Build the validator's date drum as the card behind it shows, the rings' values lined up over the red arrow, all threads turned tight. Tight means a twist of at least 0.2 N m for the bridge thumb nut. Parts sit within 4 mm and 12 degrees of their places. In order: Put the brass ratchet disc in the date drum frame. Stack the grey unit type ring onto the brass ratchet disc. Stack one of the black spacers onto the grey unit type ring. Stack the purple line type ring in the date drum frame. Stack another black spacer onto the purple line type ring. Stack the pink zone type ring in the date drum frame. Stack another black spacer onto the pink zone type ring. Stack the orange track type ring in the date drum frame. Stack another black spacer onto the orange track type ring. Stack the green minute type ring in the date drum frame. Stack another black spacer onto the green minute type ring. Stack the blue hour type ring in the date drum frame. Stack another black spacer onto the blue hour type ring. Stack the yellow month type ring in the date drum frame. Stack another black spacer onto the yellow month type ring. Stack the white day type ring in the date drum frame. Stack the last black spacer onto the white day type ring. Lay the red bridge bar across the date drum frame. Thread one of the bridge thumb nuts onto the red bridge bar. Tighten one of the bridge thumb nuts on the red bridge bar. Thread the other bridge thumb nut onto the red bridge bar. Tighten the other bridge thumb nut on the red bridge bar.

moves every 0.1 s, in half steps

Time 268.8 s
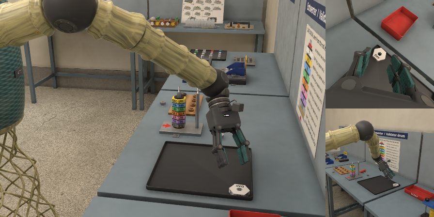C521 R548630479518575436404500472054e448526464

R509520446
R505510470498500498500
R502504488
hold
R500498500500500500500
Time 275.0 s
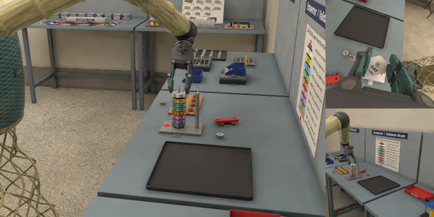C521 R513607576487574434402500519047e455511530

R498508500500500500512
hold
hold
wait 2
R500500502
hold
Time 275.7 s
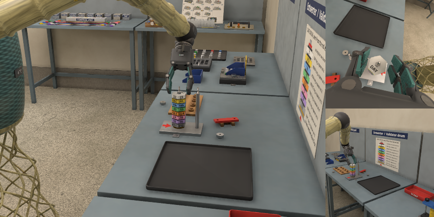C521 R513608576487574434402500519059e455511530

R500500500
hold
hold
hold
R502496510
R504490522500498500500
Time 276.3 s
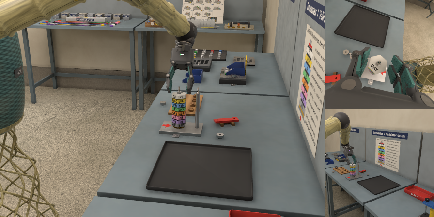C521 R513608577487574434402500519059e455511531

R507486546500488500500
R511484568500476500496
R514492578500458500500
R514502578500442500493
R512506576500434500500
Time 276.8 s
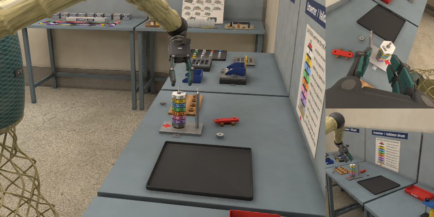C521 R517606596511574434401500483051e453511542

R511510574500434500500
R510516576500434500500
R510520578500434498497
R506526582502434500500
R504530584502436500500
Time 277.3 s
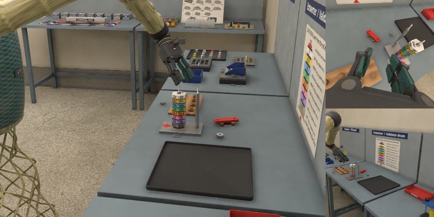C521 R519611618547574452428499430048e451509549

R506534586502436500500
R504538588502436500500e498508518
R500542590502438500500e500514518
R498544590500438500500e516538500
R498544590502438500500e528556483
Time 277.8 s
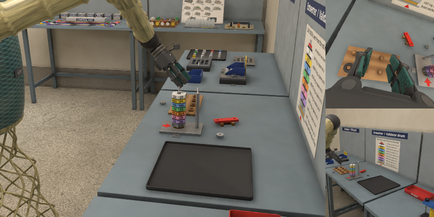C521 R520622642565574485478499402048e452515554

R500544586502438500500e524550486
R500540580502440500500
R496532576502442500500
R495526558502452500500
R497518538502466500500
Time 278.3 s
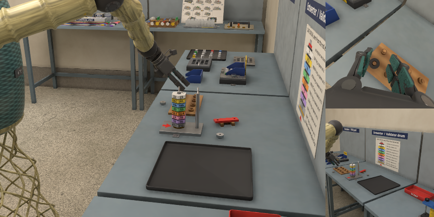C521 R520631661565574517527499404048e456525553

R498510522502478500500
R498504510502488500500
hold
hold
hold
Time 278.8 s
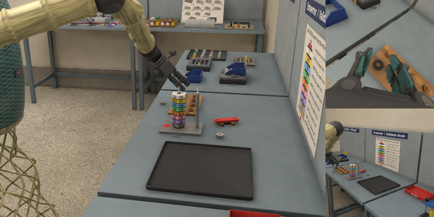C521 R519631663563574523534500406048e456526552

hold
R506506500
R514512500
R514518500
R510520500
R506520500
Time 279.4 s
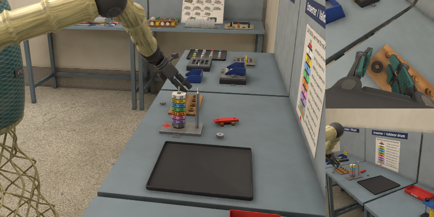C521 R522635663563574523534500406048e457529553

R504516500
R500512500
R500506500
hold
hold
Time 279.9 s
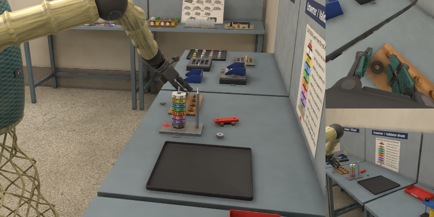C521 R523638663563574523534500406048e458531553

R498500500500500500479
hold
hold
hold
hold
hold
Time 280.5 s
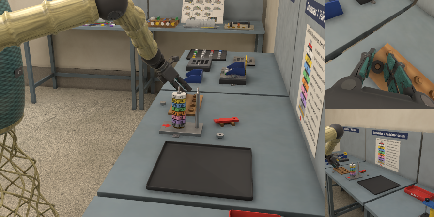C521 R522638663563574523534500406033e458531553

R500488500500500500492
R500474498
R500452488e498470478
R499434470e497456460
R499424438
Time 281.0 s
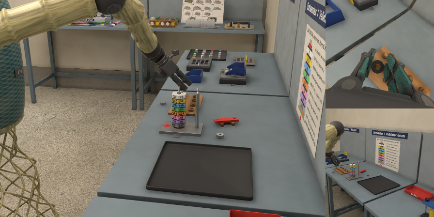C521 R522631661563574523534500406033e457524549

R494426412
R494432394
R492440386e486438392
R492444382e480442388
R492446380e474446389
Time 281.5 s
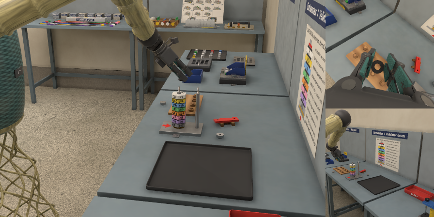C521 R520611632563574523534500406033e453506521

R492448380e470450389
R490452380e464454389
R490458378e460462389
R490466376e458470389
R488478378e456478393
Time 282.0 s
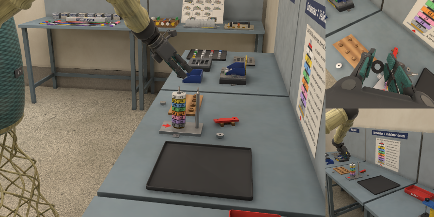C521 R518599603563574524534501406033e443495490

R488488384e458486401
R490498406e464494421
R493502432e475500442
R495506460e485502468
R498502482e494500486
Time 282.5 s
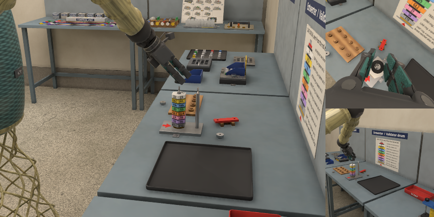C521 R515597578563574524534501406033e435494471

R498502494e498500498
R500500498498500500500
hold
hold
R498506502
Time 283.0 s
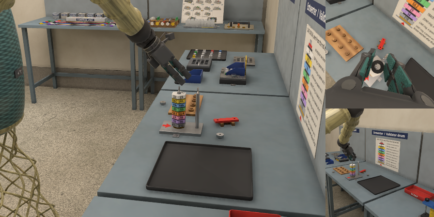C521 R515597577563574523534500406033e435493471

R498512502
R500522502
R500530502
R498532502e516524496
R498528502
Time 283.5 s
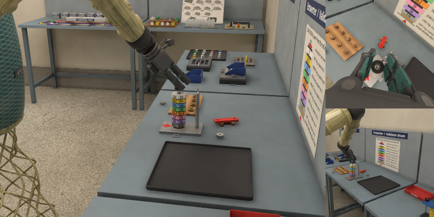C521 R514602577563574523534500406033e438497471

R500518500
R500510500500500500514
R498504500
hold
hold
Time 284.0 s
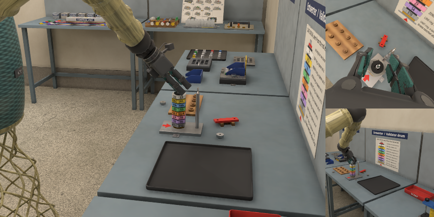C521 R514606577563574523534500406047e439499471

hold
R500500502
hold
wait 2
R500492500
R502480500
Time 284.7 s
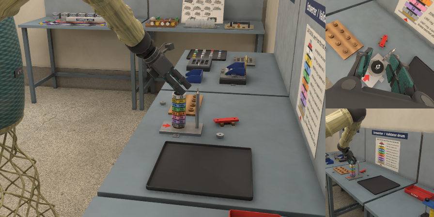C521 R514606577563574523534500406047e439499471

R510466506498502506500
R522456512496506512493e491464530
R544458519492508522500e511498528
R561470525489510530492e537538529
R577494528489512534500e553554549
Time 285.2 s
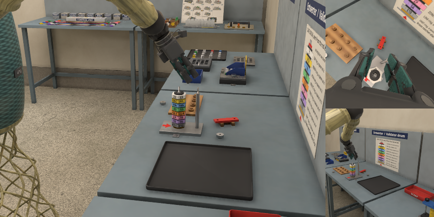C521 R523596581552584515529500404038e441497477

R589520532491512534500
R591546538493510530500
R587566532494508524500
R580582522496506518500
R572592513498504514500
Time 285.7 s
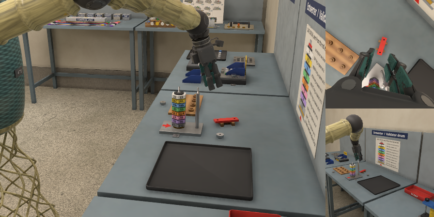C521 R547609589528596506521500402038e457519498

R562596509498504510500
R554594505498504506500
R542580503498502502500
R530560501498502500500
R520536500
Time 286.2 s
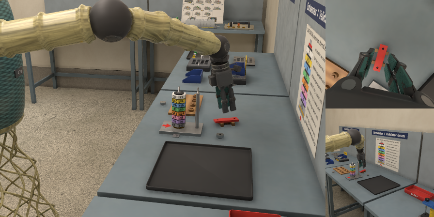C521 R560631590520598504518500402038e464540510

R510520500
R504506500500500500500
R500502498500500500500
hold
hold
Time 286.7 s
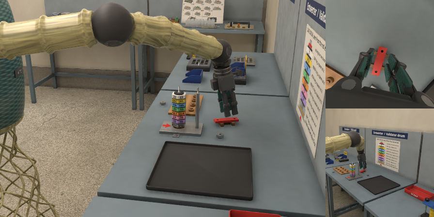C521 R561634590520598504518500402038e465542511

R500500500
R506506500
R512512498
R514518498
R512520500
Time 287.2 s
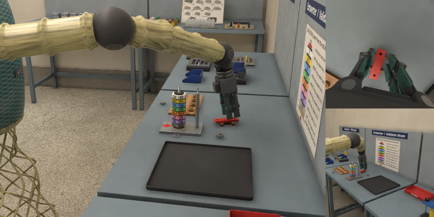C521 R564637590520598504518500402038e465545513

R506518500
R502516500
R500512500
R500508500
hold
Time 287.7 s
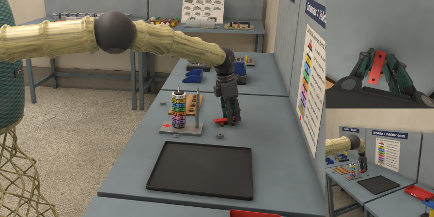C521 R565641589520598504518500402038e465548514

hold
R498498502500500500479
hold
hold
hold
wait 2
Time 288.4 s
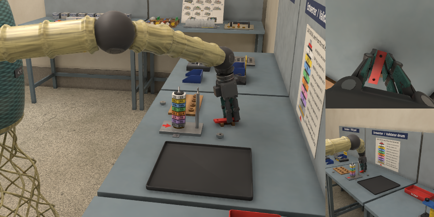C521 R564641590520598504518500402025e465548514

R500488500500500500490
R500472498500502500500e496478498
R496442492500508500500e494456494
R490412486500516500500
R480390476500526500500
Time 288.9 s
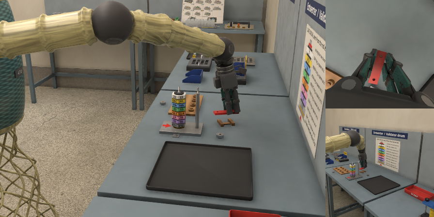C521 R564629588521598503512500401025e464539512

R467384469500532500500
R453386465500530502500
R443392463500526502500e465406455
R431410461500520502500
R419430462498516502500
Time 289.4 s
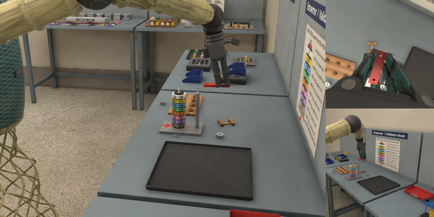C521 R552602580522598498488501401025e455514499

R407464460498510502500
R401490460500506502500
R415508466500504502500
R435514475
R462514487
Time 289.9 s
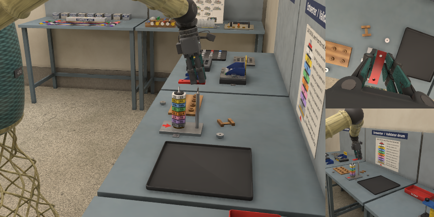C521 R528597569522598496481500402025e446502483

R480508494
R492502500500500502500
R498500500
hold
hold
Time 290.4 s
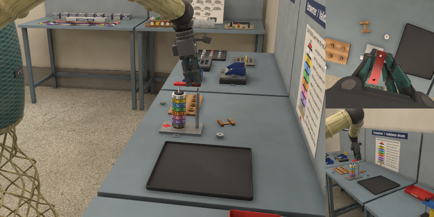C521 R525598569521598496481500402025e445502481

R500500504
R500502506e500494510
R502504510
R502504514
R502506516
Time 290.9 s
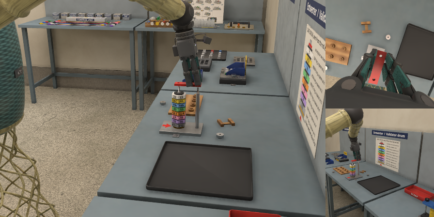C521 R526599571521598496481500402025e445502484

R504506516
R502506514
R502506512
R502508508
R500512504
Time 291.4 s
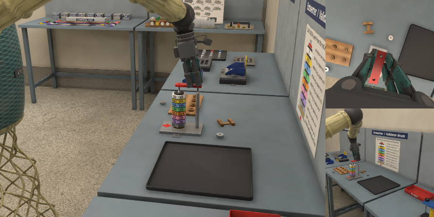C521 R526601574521598496481500402025e447503487

R500514500
R500514500
R500516500
R498518500
R498514500
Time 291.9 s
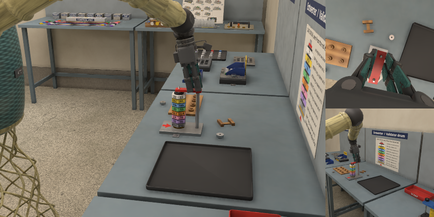C521 R526606574521598496481500402025e448505487

R500508500500498500512
hold
hold
hold
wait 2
R498492502
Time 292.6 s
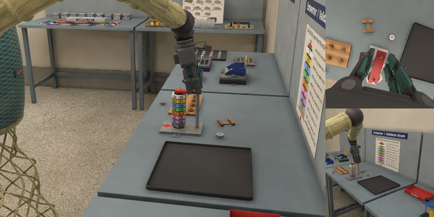C521 R527606574521598496482500402037e449506487

R502482500
R516462494500494504500
R534452483500484508503
R553468471502470512503
R563496461500460516503
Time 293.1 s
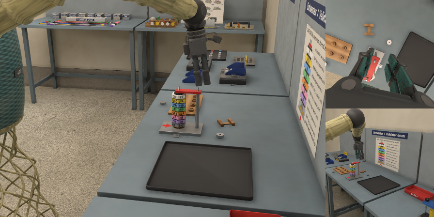C521 R535598569514599500498500400040e449508484

R565532457498454518500
R559562461498454518500
R543590469498464514500
R530608475498476508500
R518614482498486504500e522566512
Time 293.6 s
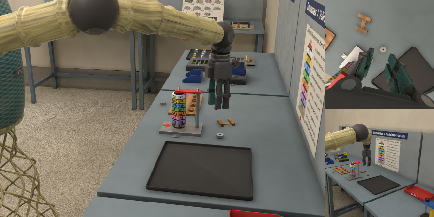C521 R548619560500600501530501405040e458530486

R510606488498494502500e516554512
R504586494
R500564496500498498500
R500536498
R498516498
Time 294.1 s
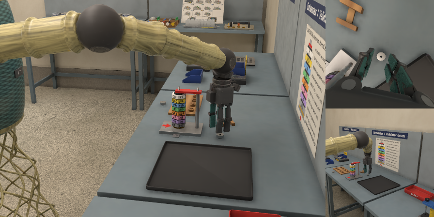C521 R549637558500600500533500405040e460541487

R500504500
hold
hold
hold
R502504500
R504512498
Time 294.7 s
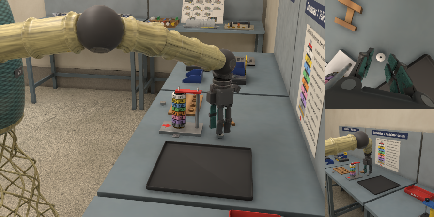C521 R549638558500600500533500405040e461541487

R504518498
R504520498
R502520498
R500518500
R500512500
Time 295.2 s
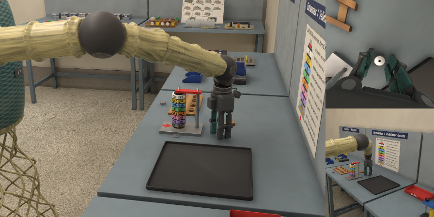C521 R550644558500600500533500405040e461545488

R500506500
R500502500
R500500500500500500473
hold
hold
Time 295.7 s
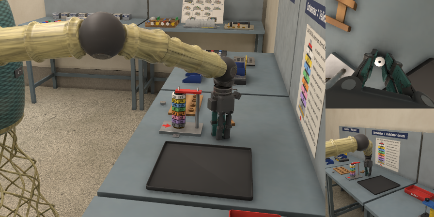C521 R550644558500600500533500405022e461545488

hold
hold
hold
R498490500
R498474500
R496440502
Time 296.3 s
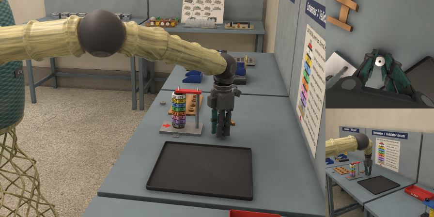C521 R549640558500600500533500405022e461544487

R490410504500498500500
R480388504498494500500e482432486
R470380507498490502500e478426484
R462380513500486502500e476428482
R454390519500484502500
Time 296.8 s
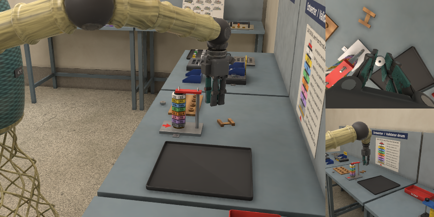C521 R542610560501600500540500409022e456526483

R443410531500478502500
R433434547500474502500
R425464561500478502500
R423486570500484502500
R433500561500490500500
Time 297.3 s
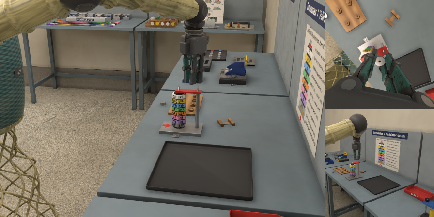C521 R523598574500600500557500418022e452515482

R449504547
R471502529500498502500
R486502514
hold
R498500500
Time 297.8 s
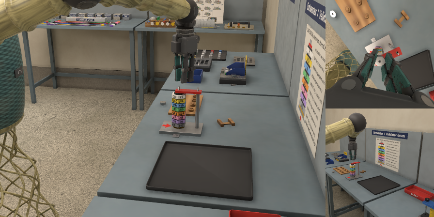C521 R518599580500600500558500418022e452514484

hold
hold
R498500500
R494502496
R488506492
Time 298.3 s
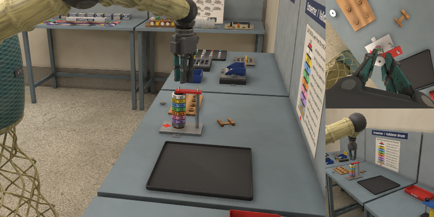C521 R517599579500600500558500418022e451514483

R482508488e492492486
R482510490
R486508492
R492512494
R498512496
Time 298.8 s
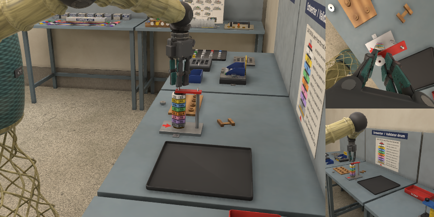C521 R513602577500600500558500418022e450513480

R500512500
R500510502
R500508500
R500506500
hold
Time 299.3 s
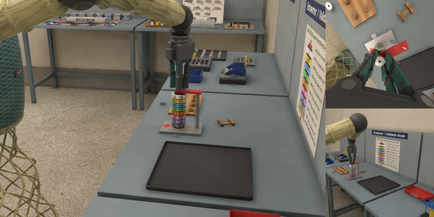C521 R513604576500600499558500418022e451514480

hold
R500502500502532498500
R500502500502568498500
R500502502500592500500
R500502502500602500500e490462524
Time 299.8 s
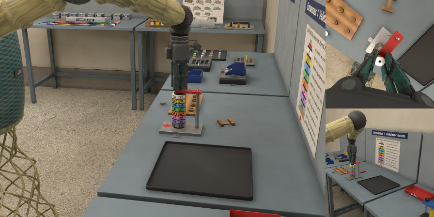C521 R513604576500600500509500400022e450511482

R500502502500606500500
R500502502500608500500
R500502500500610500500e487458532
R500502500500610500500
R500502502498612500500
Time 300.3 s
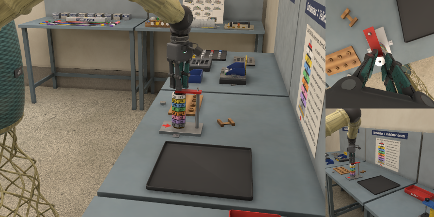C521 R513604576500600500426500432022e446500489

R500502502498612500500e483454544
R500504502500614498500
R500504502498616498500e479452552
R500504500498618500500e477452560
R500504500498618500500
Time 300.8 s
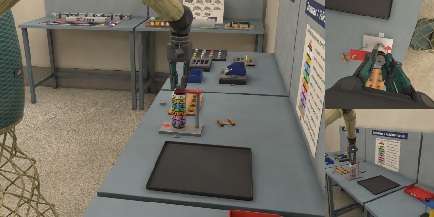C521 R513604576500600501406500533022e441488502

R500504500498618500500e475456569
R500504500498618500500
R500504500498618500500e472462579
R500504500498618500500
R500504500498616500500
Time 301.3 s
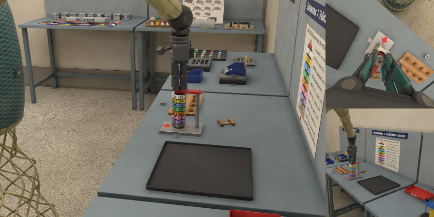C521 R513604576500600501499499600022e434477520

R500504500498610500500e474474581
R500504500498604500500e479482566
R500504500498602500500e491494532
R500504500498602500500e498500510
R500504500498604500500e502502504
